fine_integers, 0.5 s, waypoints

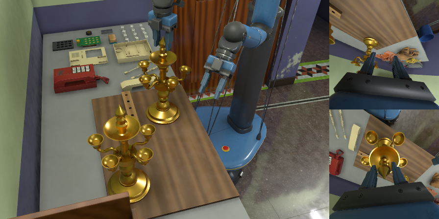R 538 209 357, -1 -1 -100, -49 87 0, 41. L 467 439 269, 57 33 -75, -50 87 0, 48. Base. Camera 978 1153 955, -32 -68 -66, -90 43 0
53766,20892,35748,7992,-30290,96,4137,46697,43937,26935,-6329,23529,2349,4770,0,0,0

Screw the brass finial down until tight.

53746,20872,35757,23417,-20853,20,4137,46668,43954,26920,-6329,23528,2349,4770,0,4,-1
